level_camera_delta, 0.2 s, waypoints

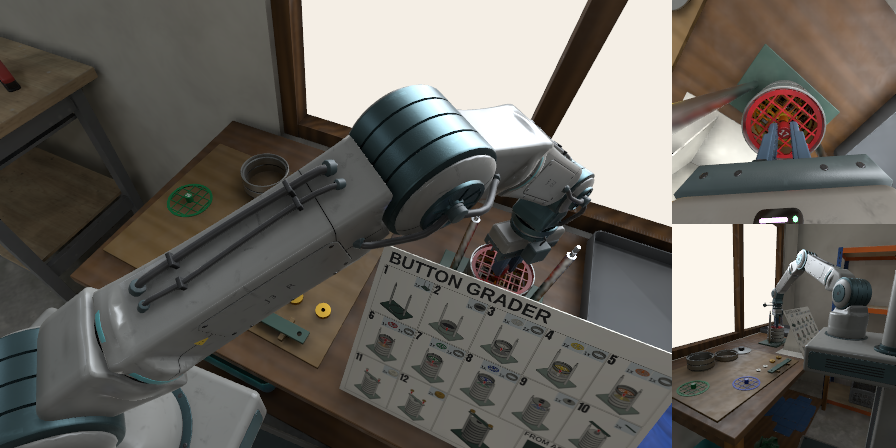R 325 625 403, 0 100 0, 96 0 29, 17. Base. Camera 753, 1 78 63, 100 -2 0

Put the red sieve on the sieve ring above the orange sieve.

R500501500500500500519 B500500500
